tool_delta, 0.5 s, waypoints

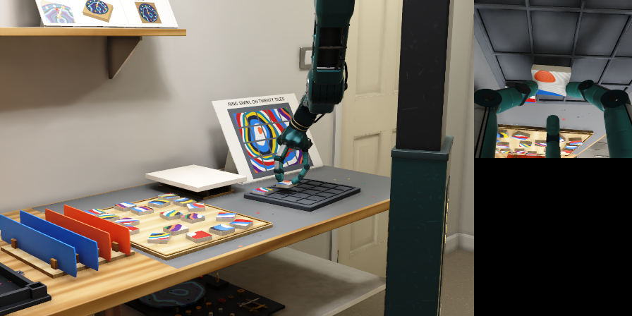R 146 415 1813, -22 94 -26, 40 -16 -90, 46, tips 0 -30 154, 23 13 153, -32 18 152. Base. Camera 479, 0 19 98, 100 0 0

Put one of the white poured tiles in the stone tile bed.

R507500518502497496485t500508498i488493495m500500500 B500500500
